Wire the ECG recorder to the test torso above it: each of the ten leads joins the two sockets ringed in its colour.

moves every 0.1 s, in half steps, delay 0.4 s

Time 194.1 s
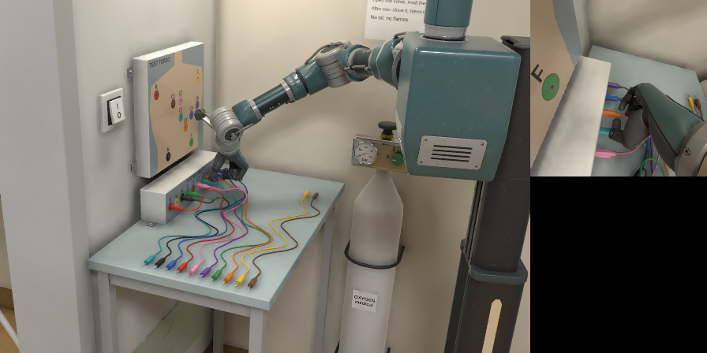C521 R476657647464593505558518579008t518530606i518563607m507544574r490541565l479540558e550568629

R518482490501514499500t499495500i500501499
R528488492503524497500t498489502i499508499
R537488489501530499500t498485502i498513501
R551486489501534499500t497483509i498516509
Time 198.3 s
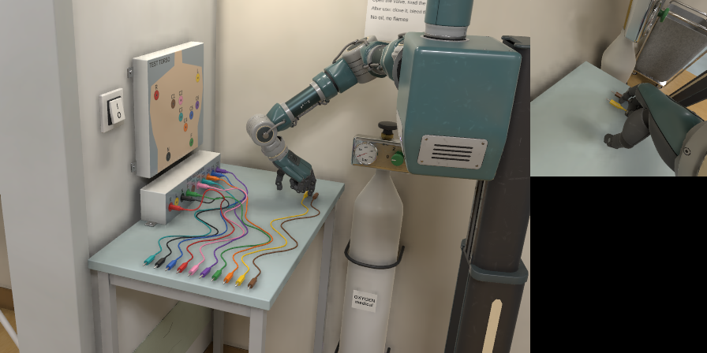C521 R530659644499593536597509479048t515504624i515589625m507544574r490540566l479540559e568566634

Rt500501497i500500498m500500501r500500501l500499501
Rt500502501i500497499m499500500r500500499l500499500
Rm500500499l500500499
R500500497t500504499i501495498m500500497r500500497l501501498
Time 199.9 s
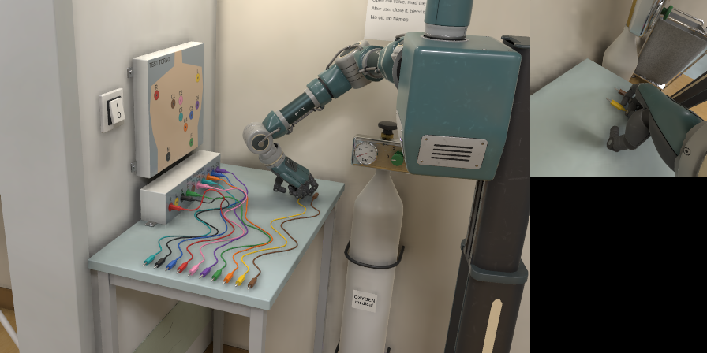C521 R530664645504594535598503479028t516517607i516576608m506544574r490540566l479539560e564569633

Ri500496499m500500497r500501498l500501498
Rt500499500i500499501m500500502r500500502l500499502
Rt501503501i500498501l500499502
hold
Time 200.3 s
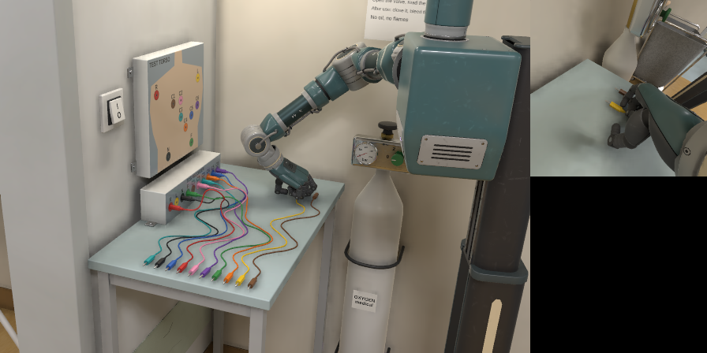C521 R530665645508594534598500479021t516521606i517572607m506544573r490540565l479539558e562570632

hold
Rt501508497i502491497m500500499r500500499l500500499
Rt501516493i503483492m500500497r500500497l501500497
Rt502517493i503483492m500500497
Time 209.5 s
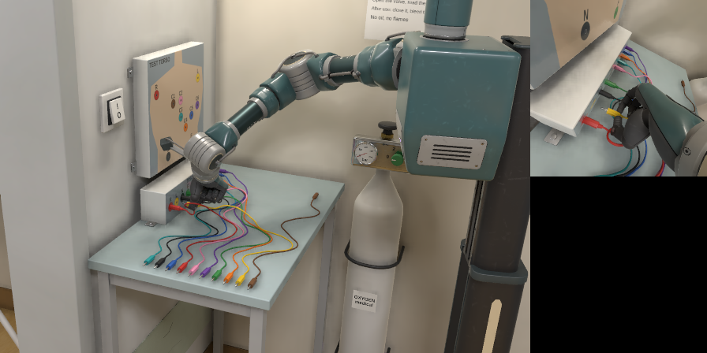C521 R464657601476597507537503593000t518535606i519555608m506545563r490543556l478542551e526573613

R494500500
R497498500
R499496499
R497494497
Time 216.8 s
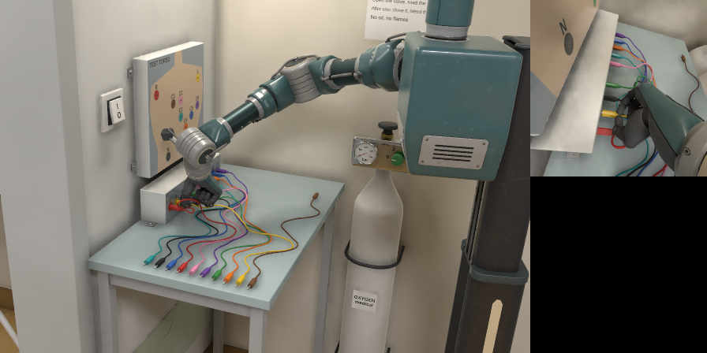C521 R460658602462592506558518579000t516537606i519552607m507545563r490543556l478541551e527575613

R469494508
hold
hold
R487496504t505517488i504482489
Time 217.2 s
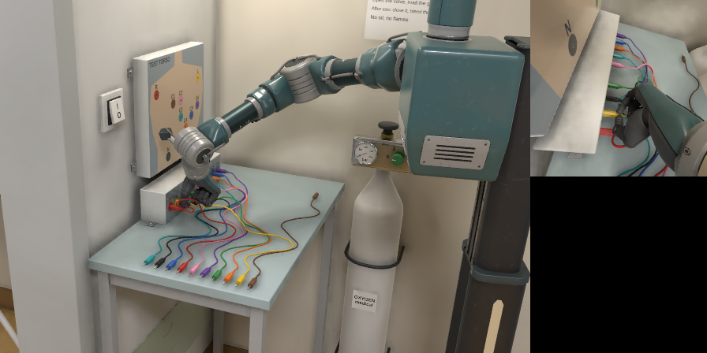C521 R459658603463593506558518579000t515538606i519553607m507545563r490543556l478542551e526576612

R504498499500500500500t506521485i505479486
R507498499t504515490i503486491m500500503r500499502l500499501
Rt503503498i501499498m500500504r500497506l501499503
Rt502494500i499509501m499500507r500498508l501498507
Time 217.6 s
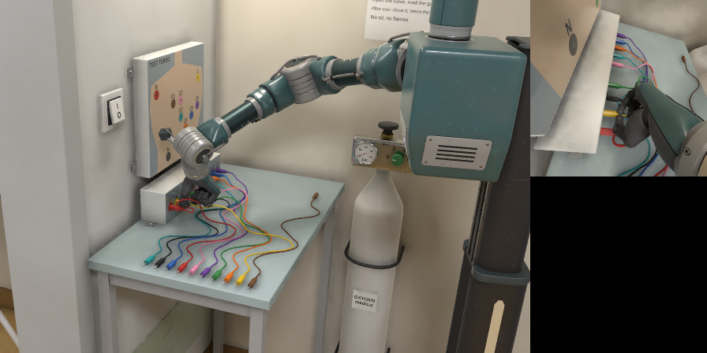C521 R459658603463593506558518579000t515539606i519553607m507545563r490543556l478542551e526576612

Rt502492501i498511501m499500506
Rt502492501i498511501m500500506r500500504
Rt502493501i498508501m500500502l500500502
Ri499507501m500500502
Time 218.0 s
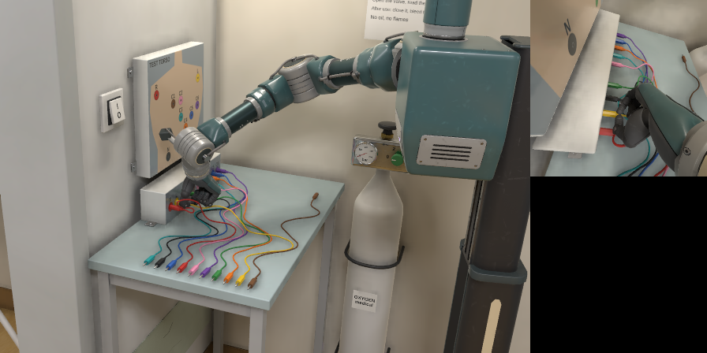C521 R459658603463593506558518579000t516538606i519553607m507544566r490542558l478541552e527575613

R506500500r500500501
R507494499t500499500i499505501
R511486497m500499501
R514474497t499501500i499503502
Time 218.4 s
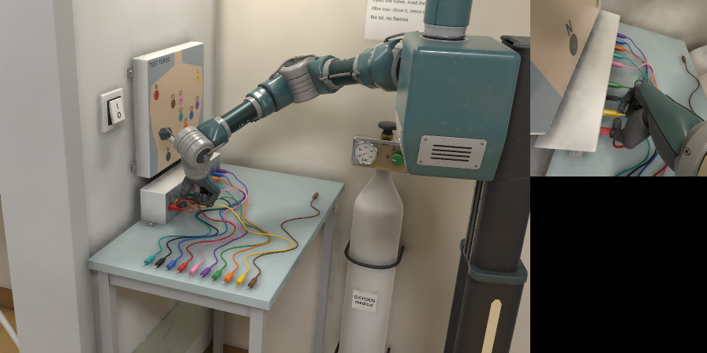C521 R459658602463593506558518579007t518531606i518562607m506544573r490541565l479539558e527575613

R518468496t499502500i499501501
R518474496501506499500i500497500
R520484495501514499500i501496499
R530490496501522496500t500501500
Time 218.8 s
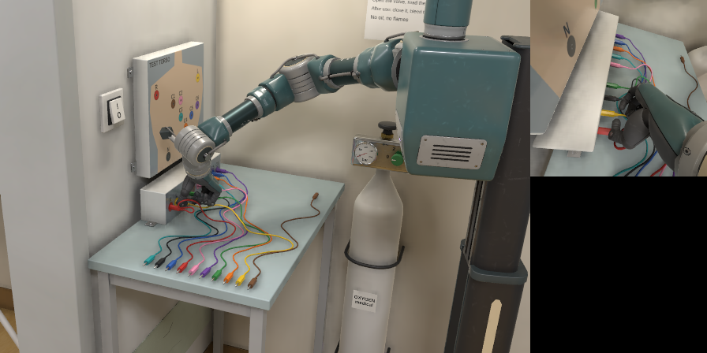C521 R460657602463593506558518579011t518529606i517566607m506544574r490541566l479539559e527575614

R545488503501530496500i500498499
R562488512503534494500
R575488516503538494500i500499500
R582490518503538494500e532492524
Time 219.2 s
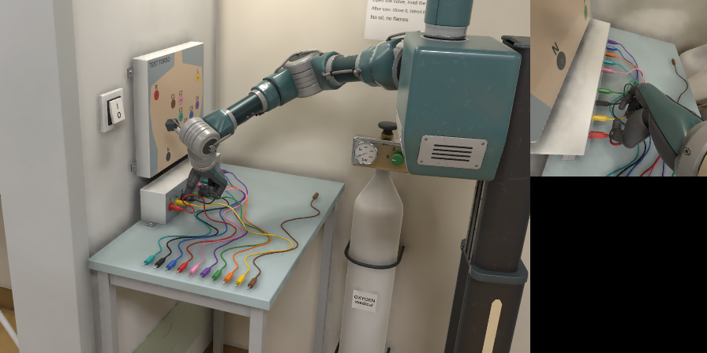C521 R464652602464593508562517577008t517531606i517565608m506543574r490541566l479539559e529573616

R586490522503538494500
R587492526501538493500
R592492531501538493500
R593494532503538494500
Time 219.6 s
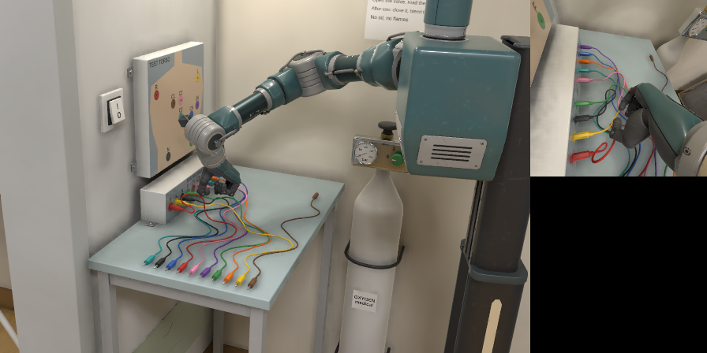C521 R475650604470594517578514560007t517531606i518563608m506543574r490541566l479539559e533573619

R596496535503538494500
R594500536501540496500
R594500539501540496500
R594502542501538493500
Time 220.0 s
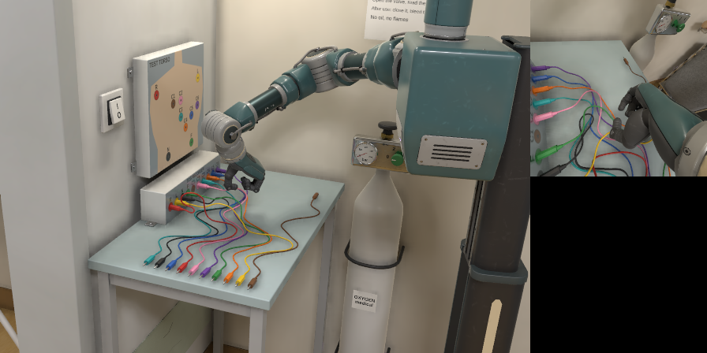C521 R494648610480595525592510537007t517531606i518563608m506543574r490541566l479539559e542571625

R593504546501538493500t500497500i500503500
R589508550501538493500t499491501i499508500
R583510553503538494500t499489502i498509500
R573512552503534494500t499492501i499507500
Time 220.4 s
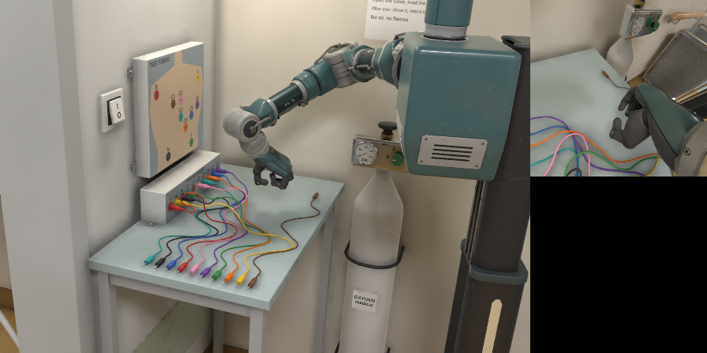C521 R513648618490595531599507510007t517531606i518563608m506543574r490541566l479539559e556569631

R557512547501530496500t500497499
R542514540500524497500
R528512534500518497500
R517510523501512499500
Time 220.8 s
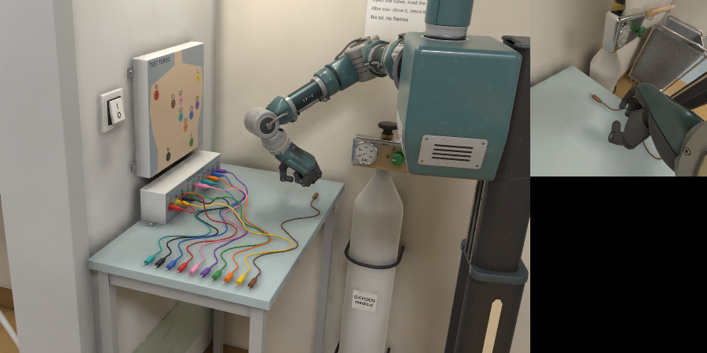C521 R532649629503594533599503483018t517524607i517570608m506543574r490541566l479539559e570565634

R508506514501508499500
R504502507
hold
hold
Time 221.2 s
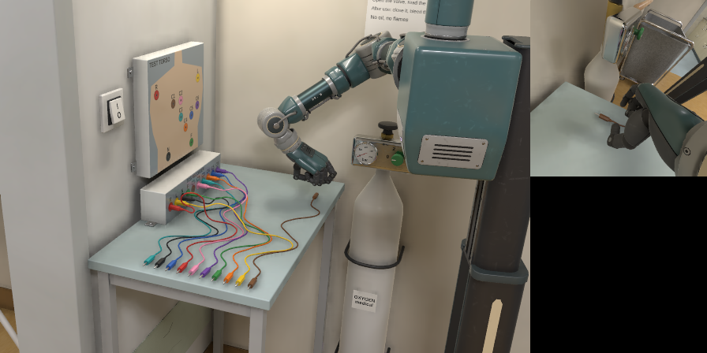C521 R542652638512594533594500466023t517521607i517573608m506543574r490541566l479539559e576563635

hold
R503508497t500505500i500495500
R503518497500498500500
R503530497i501495500
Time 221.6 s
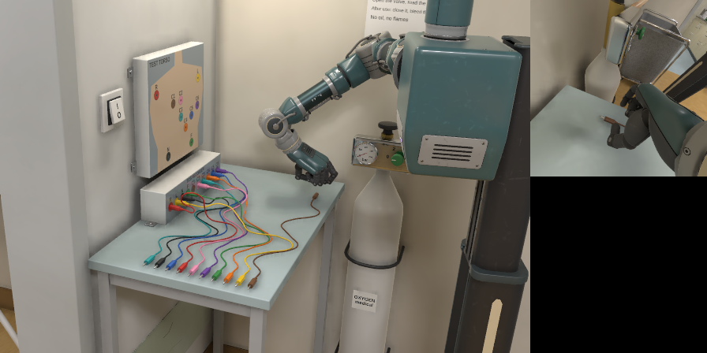C521 R543653641513594533593500462023t517521606i517574608m506543574r490541566l479539559e576563635

R500538497500496500500i500496500
R500538497t500501500
R501530499t500502500i500499500
R503520497t500500499i500497499
R503514497t501504498i501494497m500500498r500500498l500500498
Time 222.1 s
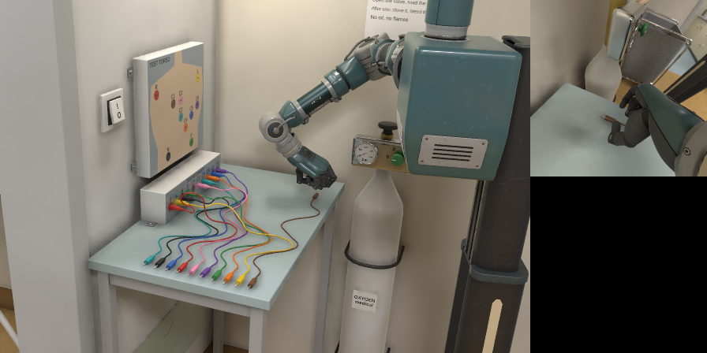C521 R543656641513594533593500463016t517525607i517569608m506543574r490541566l479539559e575564635

Rt501501500i500501500m500501500r500499500l500500501
R500504497i499502501m500500501r500500501
Rt500499501m500500501r500500501
Ri500501500
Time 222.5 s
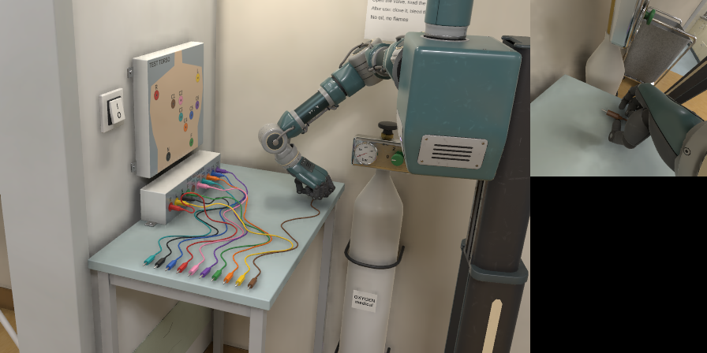C521 R543663641513594533594500465013t517527606i517566608m506543574r490541566l479539559e572567634

R503498497
hold
hold
R500502497
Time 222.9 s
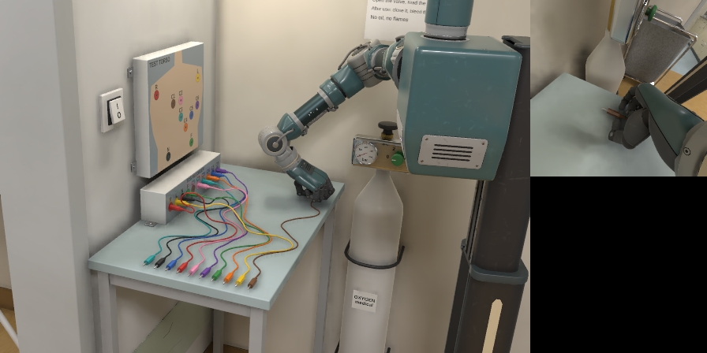C521 R543665641513594533593500465011t518528606i517566608m506543574r490540566l478539560e571568634

R500504497
R501506496
R503506497
R501506499
R501506499
R501498499
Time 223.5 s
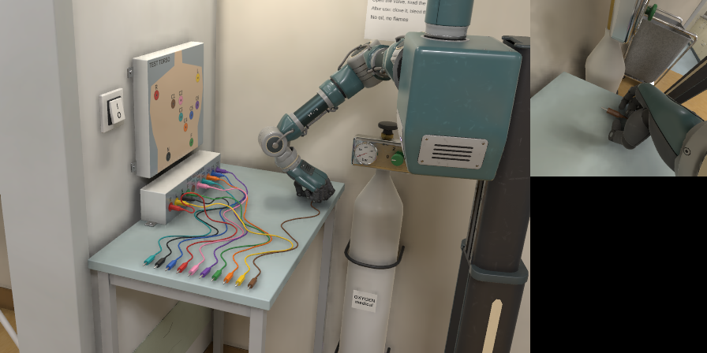C521 R543665641513594533594500465012t518528606i517566608m506543574r490540566l478539560e571568634

hold
hold
hold
hold
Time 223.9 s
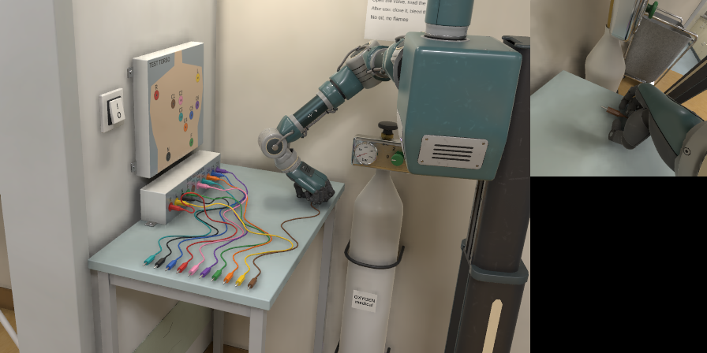C521 R543666641513594533594500465011t518528606i518566607m506543574r490540566l478539560e571569634

hold
Rt500505500i500495500
hold
Ri501495500
Ri501495500
Rt500501500i501495500
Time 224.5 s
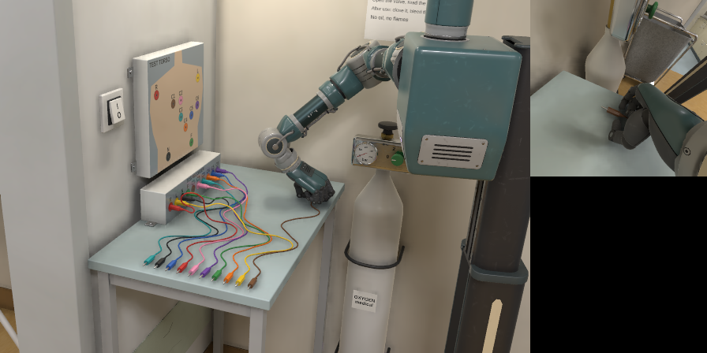C521 R543666641513594533594500465012t518528606i518566608m506543574r490540566l478539560e571569634

Rt500502500i500495500
Rt500503500i500495500
Rt500501499i500498499l501500499
Rt501507496i502493495m500500498r500500498l501500498
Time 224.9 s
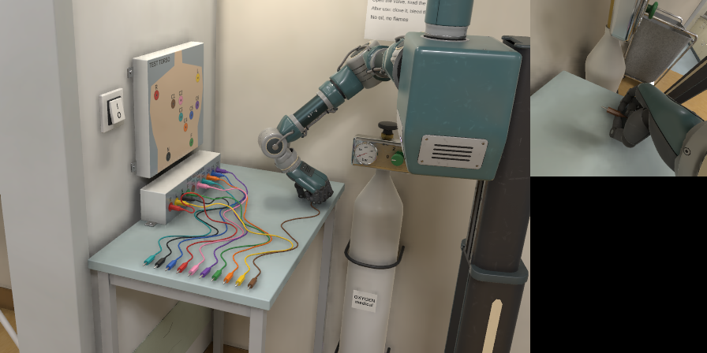C521 R543666641513594533593500465003t518533606i519559608m506543574r490540566l478539560e571569634

Rt502512493i503488492m500500497r500500497l501500497
Rt502514493i503487492m500500497r500500497
Rt501514493i503486492m500500497r500500497l500500497
Rm500500497r500500497
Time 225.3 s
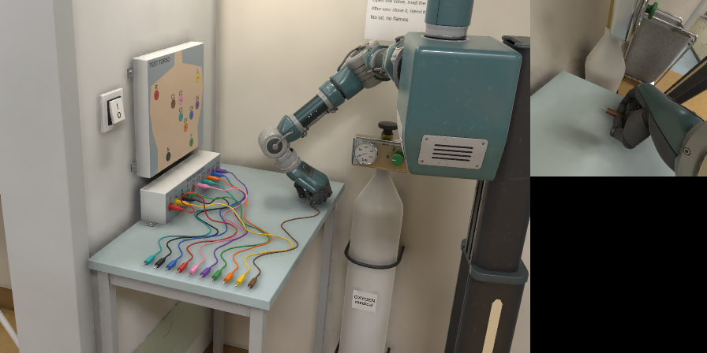C521 R543666641513594533594500465001t518534606i518557608m506543574r490540566l479539560e571569634

Rm500500497r500500497l500500498
Rt502514492m500500497r500500497l501501498
hold
Rt502513493i503488492m500500497r500501497l500501498
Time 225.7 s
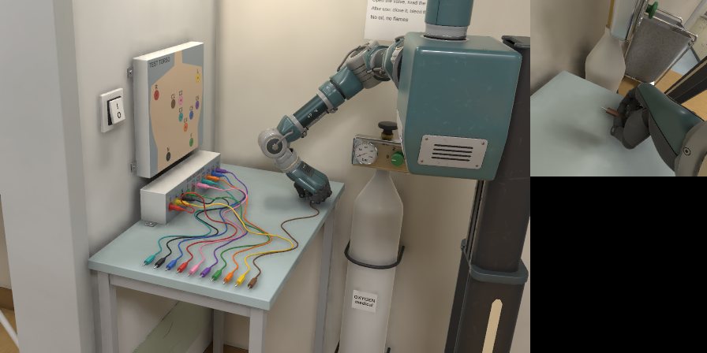C521 R543666641513594533594500465000t518535606i519555607m506543570r490540562l479539556e571569634

R503496497t501512494i502488493m500500497l500500498
R503492497l500500498
R500482497501496501500m500501498r499501499l500501499
R497470497501490501500
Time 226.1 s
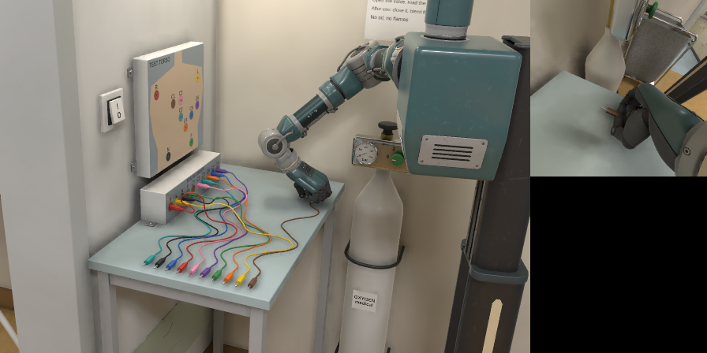C521 R543666641513594533594500465000t518535606i519556608m506543567r490540559l479540554e571569634

R490460493500482500500t503513493i499488492m500501499r500501499l500501499
R482456490500474500500
R472458486500468503500
R466464483500464503500t503514492i501487492r499501499
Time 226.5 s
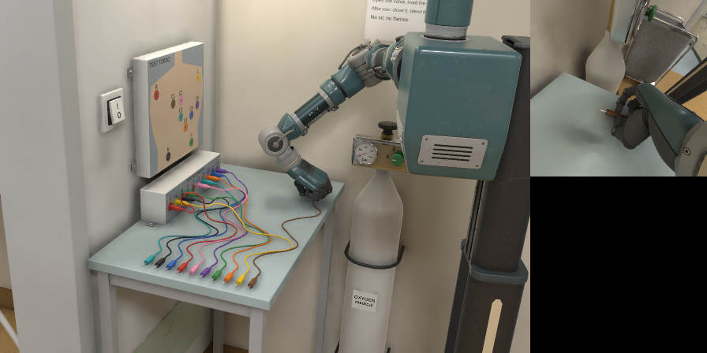C521 R543664640512593533594500466000t516535606i522555608m506544563r490541557l479541551e572568634

R461468483500462500500t503514492
R456474481500462500500i502487491
R454478481501462501500t503512493i503489493r500501500
R454484481501462501500t502508496i502493496
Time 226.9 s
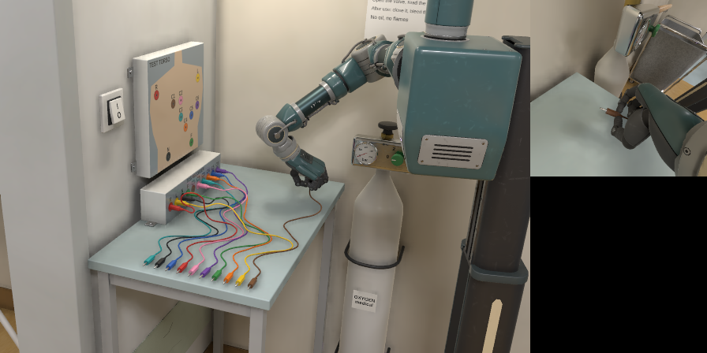C521 R539656639506594535598501482000t517535606i520555608m506545563r490542556l478542551e574565635

R451486481501462501500t501506497i501494497
R449488480501462501500
R448490481501460501500i501494496
R448494481500460500500
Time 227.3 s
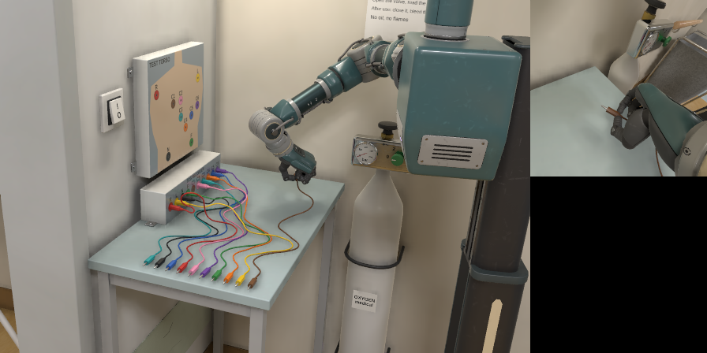C521 R529650635495594534599501512000t518535606i519555608m506545563r490543556l478542551e571565634

R448494481499462501500
R446496480500462503500
R445498481500462503500
R444500480501462501500
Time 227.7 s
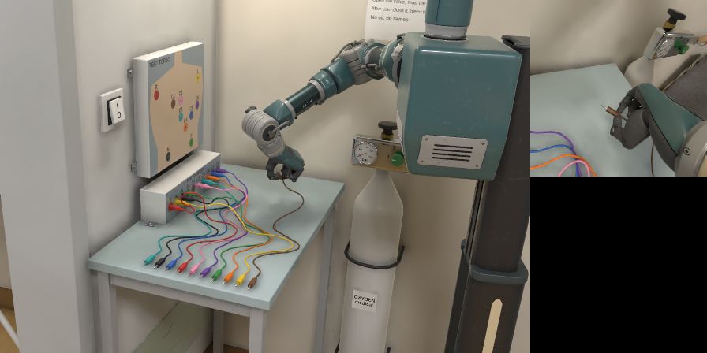C521 R517649632485594532592501539000t518535606i519556608m506545563r490543556l478542551e566567633

R442502481501462501500
R442504481501462501500e473500493
R441506482500462503500
R438512482500462503500
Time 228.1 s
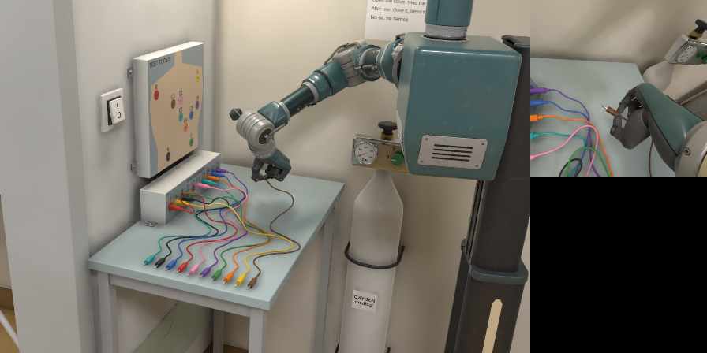C521 R505648628477594526578502563000t518535606i519556608m506545563r490543556l478542551e561569632

R439516484501464501500
R441520485500468500500t501508496i502492495
R448522490499474501500t500507497i501493496
R458524494500480503500i501492495
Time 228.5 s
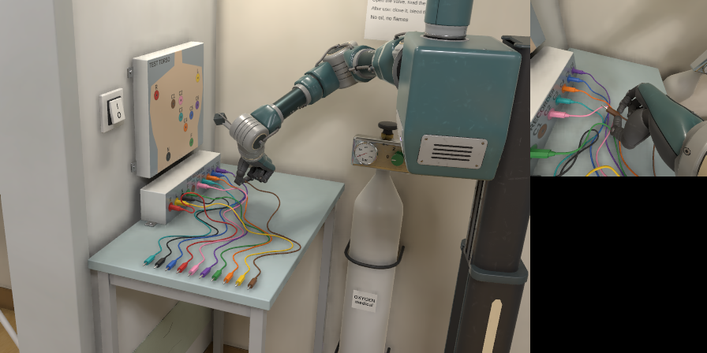C521 R492650624470593519558503581000t518535606i519556608m506545563r490543556l478542551e555569630

R470522498501488501500t501509496i502490494
R480518500500494500500t501508496i502492495
R490512498t501506497i500493496
R497506500
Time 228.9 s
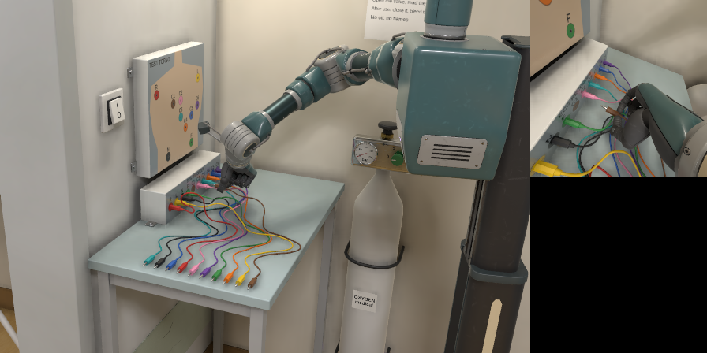C521 R480654622467594511539503592000t518535606i519556608m506545563r490543556l478542551e549571628

R499500499501500501500
hold
hold
hold
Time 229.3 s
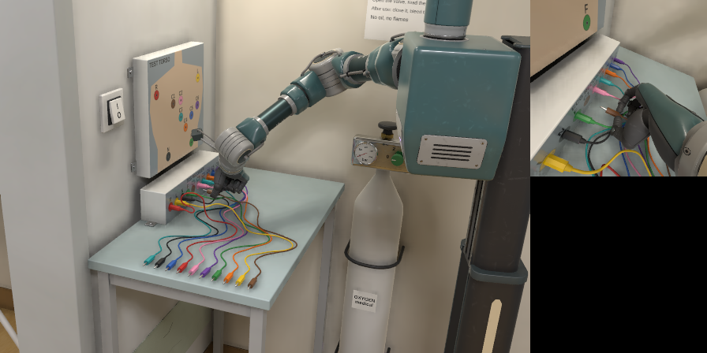C521 R476658622466594510535503594000t518535606i520556608m506545563r490543556l478542551e546574626

R496496501497496494500
R489494506493492487500
R484490507493490484500
R484490507495490483500
R486490506495488483500
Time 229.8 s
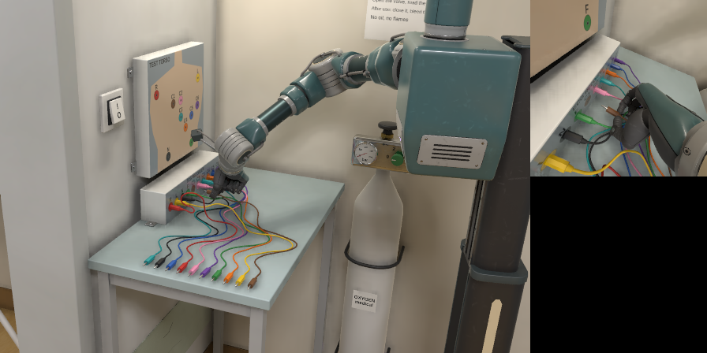C521 R476658622466593511535502594000t518535606i519556608m506545563r490543556l478542551e546574626

R486492506493490484500
R487494504496494490500
R489498503
R491498503
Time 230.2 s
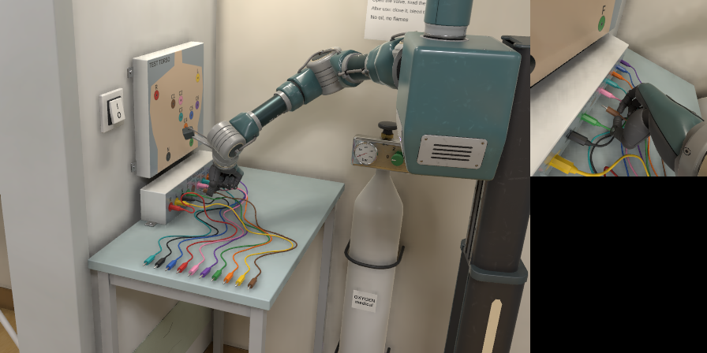C521 R473657623475597504530503595000t518535606i519556608m506545563r490543556l478542551e544572625

R493498501
hold
R499496499
R500494497
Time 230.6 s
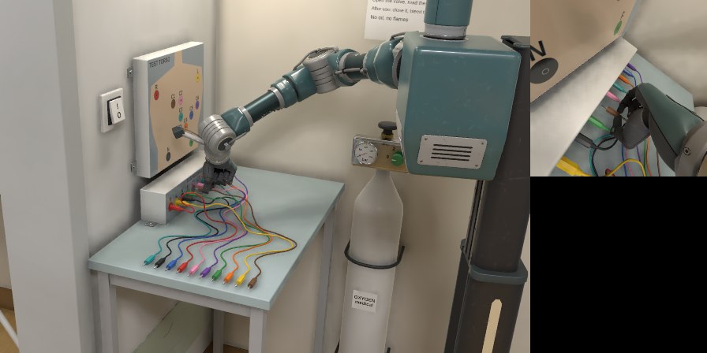C521 R471656625482598500525505597000t518535606i519556608m506545563r490543556l478542551e542572624

R499494499
hold
R497500500
R494500500t501508497i502492495
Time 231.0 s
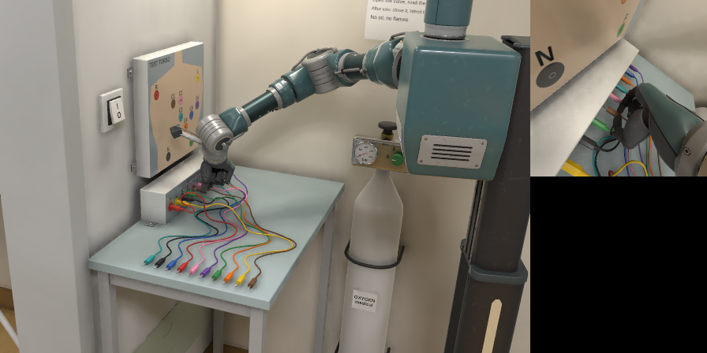C521 R469656625482598500525505597000t518535606i519556608m506545563r490543556l478542551e541572624

R494500500t501507497
R494500500t501508496i502491494
R494500500t501510496i501489493
Rt502512495i502488492
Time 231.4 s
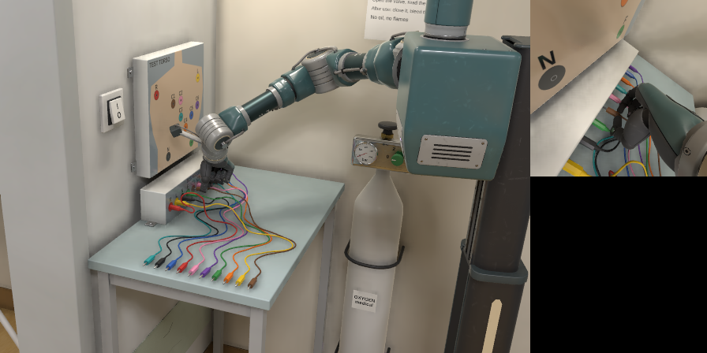C521 R469656625482598500526505597000t518535606i519556608m506545563r490543556l478542551e541572624

Rt502513493i500487490
Rt503516491i499485489
Ri503485491
Rt505515492
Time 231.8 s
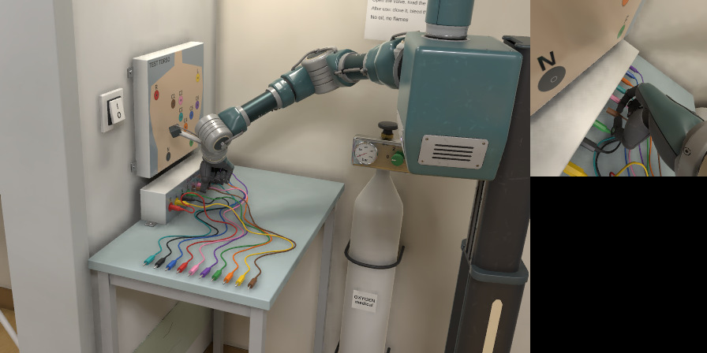C521 R469656625483598500526504596001t517535606i522556608m506545563r490543556l478542551e541572624

R497498500501500501500
R499502499504506504500
R499504496507514510500
R499506496508516511500
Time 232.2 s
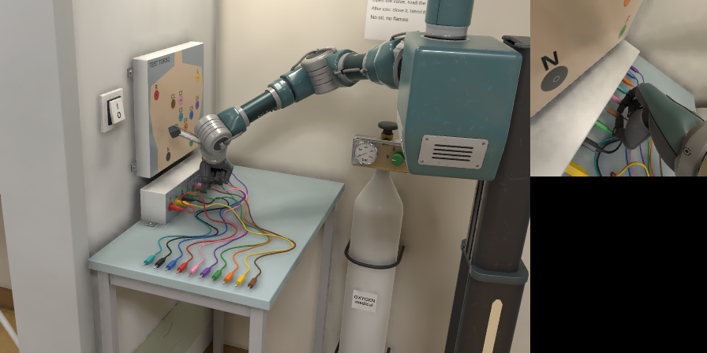C521 R469656625482598500526504597000t514536605i519555608m506545563r490543556l478542551e541572623

R497506497508514511500
R494504500506510509500
hold
hold
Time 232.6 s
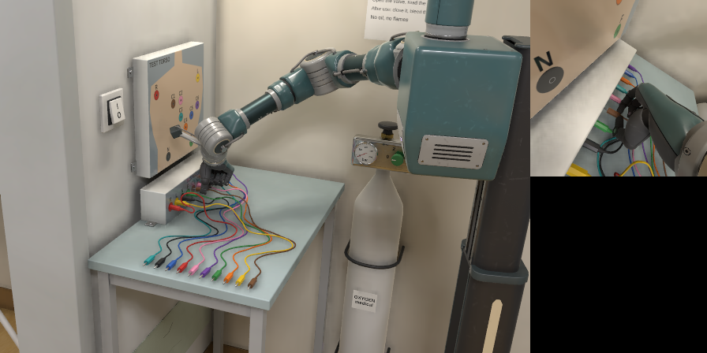C521 R468657625478597505531503595000t514535606i519555608m506545563r490543556l478542551e540573623

hold
R500498500
R504498499t505516492
Rt505511494i502491493m500500503r500499502l500499501
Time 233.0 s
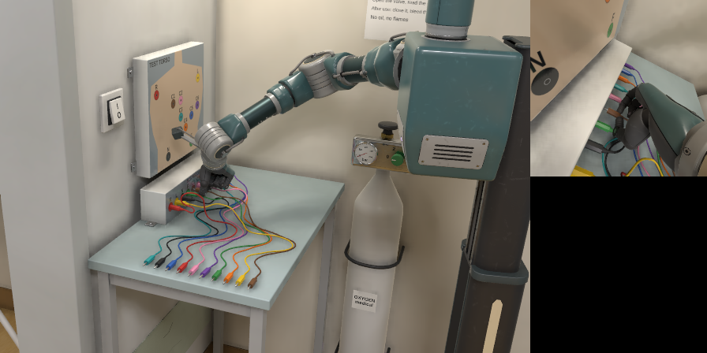C521 R468657625474596509536501593000t514535606i519554608m506545563r490543556l478542551e539574622

Rt504503498i500500498m500499506r500499503l501498505
Rt503497501i499507500m500499509r500498508l501498507
Rt503496501i499508500m500500504r500499505l501499506
Rt503496501i499507501m500500502
Ri499507501m500499503r500500502l500500502
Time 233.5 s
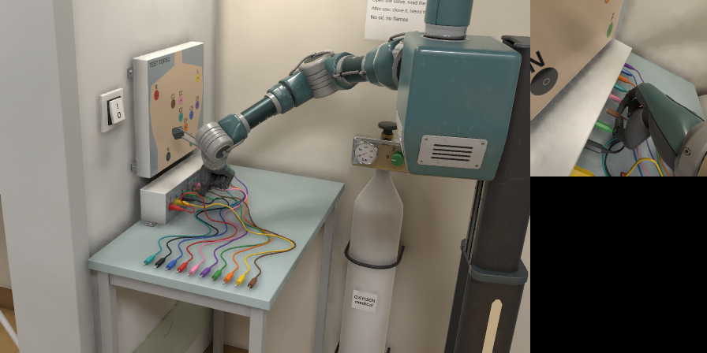C521 R468657625474596509536501593000t514535606i519554608m506545563r490543556l478542551e540574622

R503502500499500499500i499506502
Ri499505502m500500502r500500502
R508502500497506503500m500501501
R513502499494514506500i499504502r500499501
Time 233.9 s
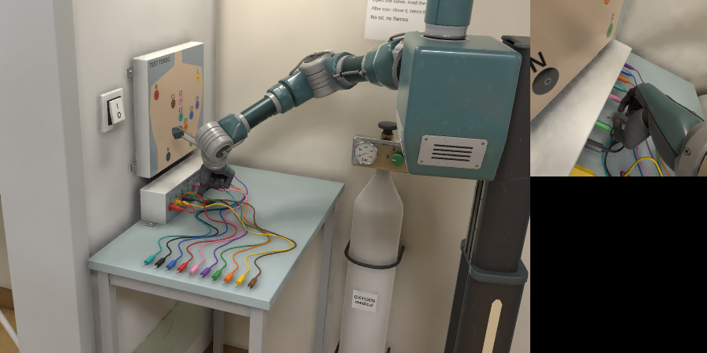C521 R468657625474596509536501593004t517532606i518560606m507544570r490541563l479539558e540574622

R516504499491518508500t499500500r500499501
R513500496493518510500
R511500494493516510500i500501501
R507500496493516510500i500500501
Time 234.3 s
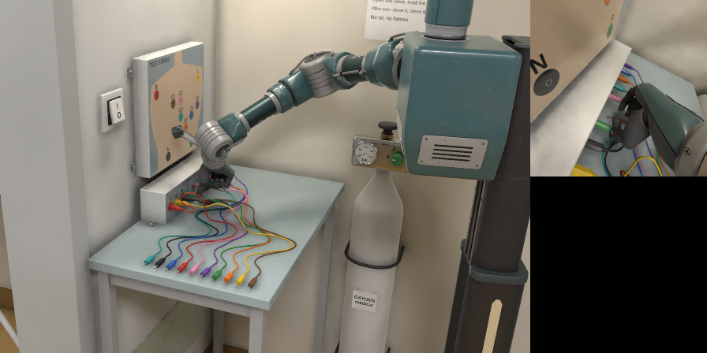C521 R468657625473596509537502593007t518531607i518563607m507543573r490541565l478539559e540574622

R503500497491516508500i500499500
R500500497491516508500i500498500
R499500499494514508500i500498499
R499502499497510506500i500498499
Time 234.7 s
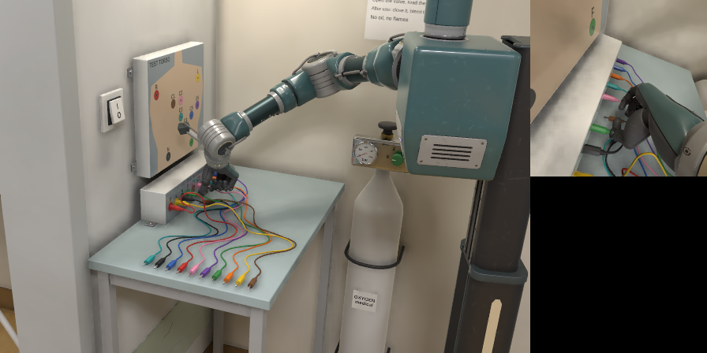C521 R470657625468594507548509587008t517531607i517566609m507543574r490540566l479539559e542574624

R499502499497506503500i500498499
R500502497
hold
Rt500502500i500497500
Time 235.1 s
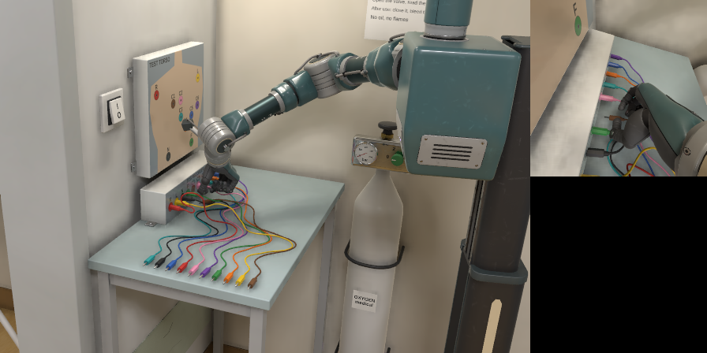C521 R470657625463593506556517581007t517531607i518564609m507543574r490540566l479539559e543575624

Rt500504500i500495500
Rt500504500i501495500
Rt500503500i501495500
Rt500502500i501494500
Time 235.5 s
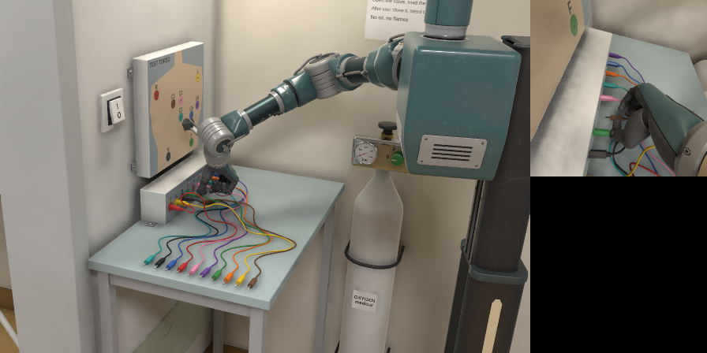C521 R470658625462592506558519579007t517531607i518562608m507543574r490540566l479539559e543575624

Rt500502500
Rt500502500i500494499
Rt500503499i501494498
Ri501494498
